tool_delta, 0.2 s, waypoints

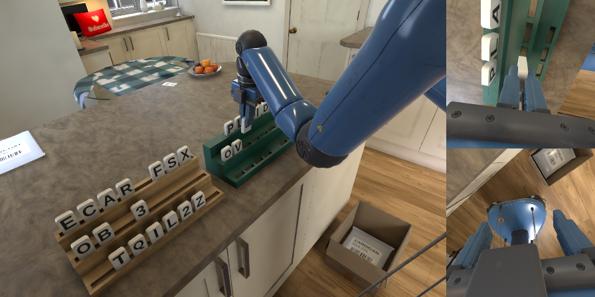R 432 433 701, -3 100 4, 95 1 31, 94. L 41 385 692, -8 99 8, 69 11 -71, 11. Base. Camera 549, -5 57 82, 100 8 0

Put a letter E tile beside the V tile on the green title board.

R500500500 L500499512496500500489 B500500500
